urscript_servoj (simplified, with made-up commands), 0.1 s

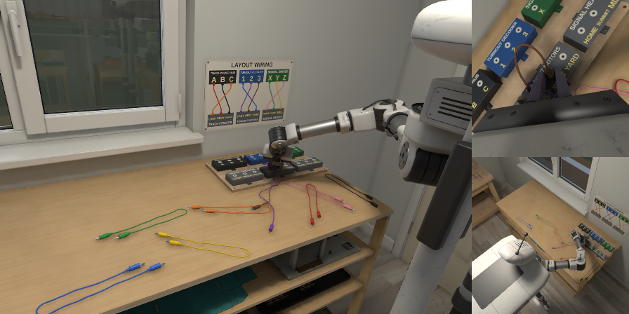R joints 46 91 -111 98 -133 78 -71, 854 -96 59, 47 -45 -76, -70 -71 -1, 21. Torso joints 684. Base. Camera -75 671 616, 78 -47 -41, -49 -87 7
servoj([0.8069, 1.5868, -1.9348, 1.7049, -2.3293, 1.3597, -1.2457])
rq_move(206)
set_torso([0.684])
set_base([0.000, 0.000, 0.0000])

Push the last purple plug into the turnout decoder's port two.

servoj([0.8161, 1.6065, -1.9068, 1.7546, -2.3114, 1.4011, -1.2372])
set_torso([0.682])
set_base([0.000, 0.000, -0.0001])
